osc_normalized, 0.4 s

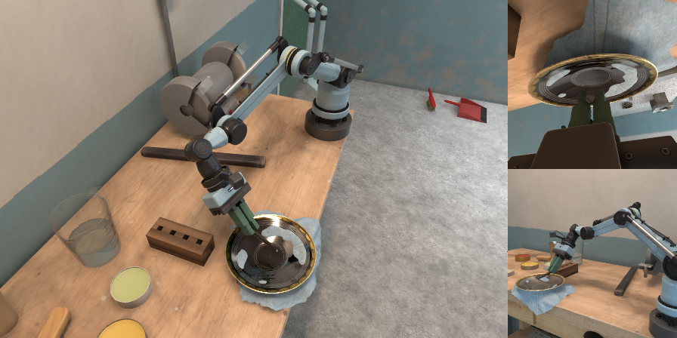R 440 350 79, -32 55 -77, -86 -50 0, 8. Camera 616 798 713, -28 -67 -68, -92 39 -1

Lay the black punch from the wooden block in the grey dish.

[-0.014, 0.021, -0.187, 0.001, 0.000, -0.007, 1.00]
